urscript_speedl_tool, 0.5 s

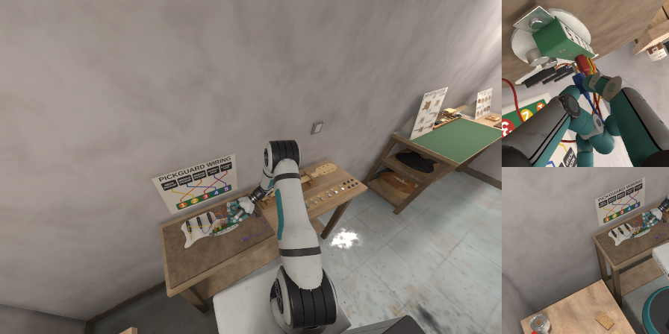R -107 815 490, -75 51 -42, -40 -86 -33, 38, tips 0 28 100, 9 -3 148, 16 21 108, -16 22 108, -13 -4 150. Base. Camera 1742, 0 67 74, 100 0 0

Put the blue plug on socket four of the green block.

speedl(in_tool([0.003, -0.006, 0.005, 0.01, 0.00, -0.03]), a=5)
rq_move(194)
set_thumb([0.000, 0.000, 0.000])
set_index([0.000, 0.000, 0.000])
set_middle([0.000, 0.000, 0.000])
set_ring([0.000, 0.000, 0.000])
set_little([0.000, 0.000, 0.000])
set_base([0.000, 0.000, 0.000])
